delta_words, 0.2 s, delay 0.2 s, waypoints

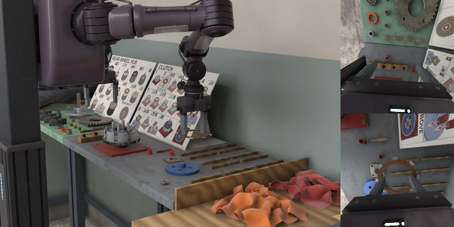R 79 415 1646, 0 100 0, 84 0 54, 66. L -274 374 1970, 0 100 0, 84 0 55, 110. Base. Camera 508, 0 21 98, 100 0 0

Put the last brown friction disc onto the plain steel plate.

R left 47 up 9 away 20 ccw 1 open 5 L near 1 tipaway 0 B500500499
